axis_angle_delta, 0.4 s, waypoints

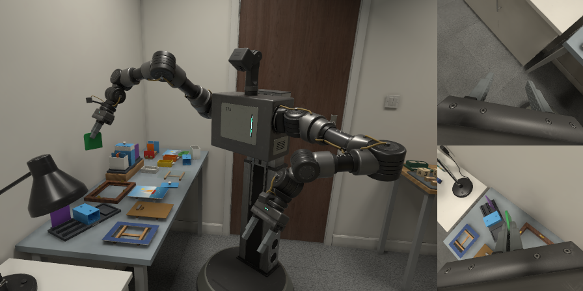R 620 -431 1084, 57 -2 -82, -4 -100 0, 3. L 490 376 885, 55 -15 -82, -26 -96 0, 67. Base. Camera 1102 795 1397, -70 -66 -28, -69 72 3

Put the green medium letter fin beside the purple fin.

right position: 12.1 9.3 -0.1; rotation: 0.01 -0.04 1.00 10.0; gripper: 0.0
left position: 0.0 0.0 0.0
